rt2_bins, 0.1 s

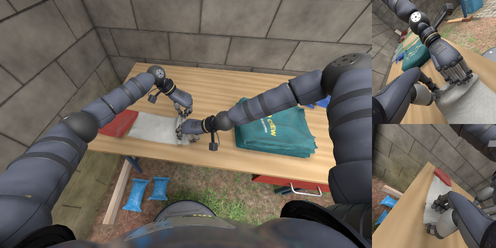R 444 -37 832, 6 17 -98, 33 93 18, 40, tips 15 19 124, 21 75 125, 4 74 125, -13 74 122, -28 77 110. L 547 -33 886, -1 -4 -100, 33 94 -4, 0, tips 17 -38 125, 20 -53 126, 9 -50 127, -12 -47 122, -27 -49 109. Base. Head -5 55. Camera 122 -6 1418, 57 -5 -82, -9 -100 0

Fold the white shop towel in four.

0 127 127 133 134 126 127 148 128 128 128 128 128 128 128 128 128 128 128 128 128 128 128 128 129 129 125 128 128 255 128 128 128 128 128 128 128 128 128 128 128 128 128 128 128 128 128 128 128 128
